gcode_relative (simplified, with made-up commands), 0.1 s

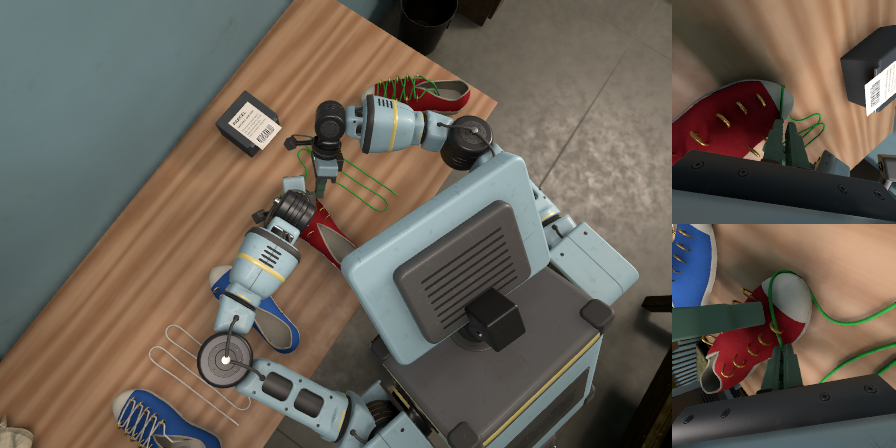R 568 14 45, -36 48 -80, 72 -41 -56, 2. L 592 63 79, 35 -24 -91, 75 -51 42, 6. Base. Camera 321 182 1175, 14 -13 -98, -64 -77 1

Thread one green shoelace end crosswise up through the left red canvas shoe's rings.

T1 G91 G1 X-3.2 Y-3.0 Z4.7 A0.8 B2.8 C-1.5 S0.2
T2 G91 G1 X-4.5 Y-2.8 Z5.5 A-0.4 B0.3 C-1.0 S18.0
